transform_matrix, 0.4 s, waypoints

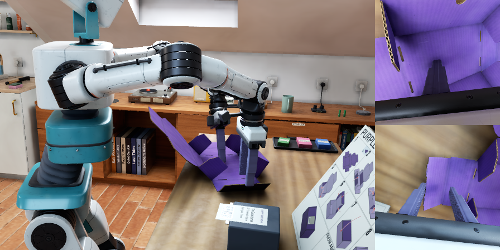R 523 -218 902, 0 7 -100, 2 100 7, 57. L 519 41 855, 1 -42 -91, -2 -91 42, 0. Base. Camera 177 -1194 1350, 16 95 -28, 99 -16 2
right matrix: -1.000 0.020 0.003 0.523 0.020 0.997 0.072 -0.218 -0.001 0.072 -0.997 0.902; gripper: 0.057
left matrix: 1.000 -0.017 0.007 0.519 -0.013 -0.907 -0.421 0.041 0.014 0.421 -0.907 0.855; gripper: 0.000
base: 0.000 0.000 0.000

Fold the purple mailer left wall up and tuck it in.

right matrix: -1.000 0.016 0.000 0.525 0.016 0.994 0.104 -0.240 0.001 0.104 -0.995 0.865; gripper: 0.056
left matrix: 1.000 -0.014 -0.008 0.515 -0.016 -0.905 -0.425 0.036 -0.002 0.426 -0.905 0.836
base: 0.000 0.000 0.001
